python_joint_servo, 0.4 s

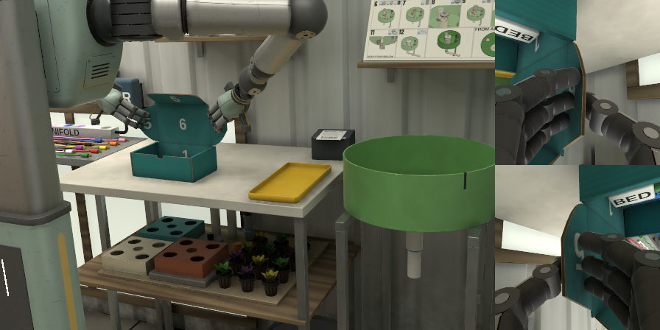R joints 87 62 -116 112 -12 2 -19, 564 -137 977, 41 69 -60, -87 49 -4, 7, tips 0 -13 145, 23 10 147, 0 11 146, -23 12 147. L joints 76 65 -103 114 -16 -4 -20, 564 148 973, 48 -64 -61, 82 57 5, 0, tips 0 8 143, 23 -7 145, 0 -10 146, -23 -12 146. Torso joints 802. Base. Camera -1054 -1047 1371, 86 44 -28, 44 -90 -6
right.servo_j([1.516, 1.085, -2.021, 1.954, -0.209, 0.034, -0.338])
right.gripper.move(0.007)
right.move_thumb(0.000, -0.013, 0.145)
right.move_index(0.023, 0.010, 0.147)
right.move_middle(0.000, 0.011, 0.146)
right.move_ring(-0.023, 0.012, 0.147)
left.servo_j([1.325, 1.141, -1.795, 1.995, -0.279, -0.077, -0.346])
left.gripper.move(0.000)
left.move_thumb(0.000, 0.008, 0.143)
left.move_index(0.023, -0.007, 0.145)
left.move_middle(0.000, -0.010, 0.146)
left.move_ring(-0.023, -0.012, 0.146)
torso.move(0.802)
base.move(0.000, 0.000, 0.000)

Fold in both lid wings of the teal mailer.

right.servo_j([1.464, 1.049, -2.013, 2.185, -0.166, -0.580, 0.010])
right.gripper.move(0.009)
right.move_thumb(0.000, -0.015, 0.146)
right.move_index(0.023, 0.011, 0.147)
right.move_middle(0.000, 0.012, 0.147)
right.move_ring(-0.023, 0.011, 0.147)
left.servo_j([1.297, 1.081, -1.807, 2.182, -0.255, -0.627, -0.009])
left.gripper.move(0.001)
left.move_thumb(0.000, 0.009, 0.143)
left.move_index(0.023, -0.010, 0.146)
left.move_middle(0.000, -0.009, 0.146)
left.move_ring(-0.023, -0.011, 0.146)
